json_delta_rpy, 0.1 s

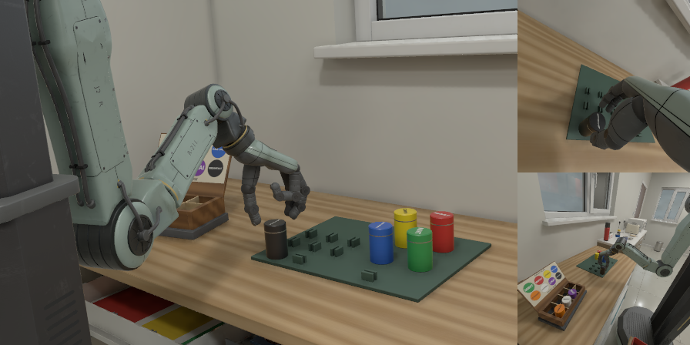R 542 -51 901, 0 0 -100, 78 -63 0, 58, tips 20 17 149, 30 94 151, 9 94 150, -14 48 80. Base. Camera -542 -577 1274, 87 44 -23, 43 -90 -8

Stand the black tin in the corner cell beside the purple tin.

{"arm": {"position": {"x": 0.1, "y": 0.0, "z": -6.6}, "grip": 0.41, "thumb": {"thumb_x": 0.0, "thumb_y": 2.0, "thumb_z": 0.0}, "index": {"index_x": 0.0, "index_y": -1.7, "index_z": 0.0}, "middle": {"middle_x": 0.4, "middle_y": -1.6, "middle_z": 0.0}}}
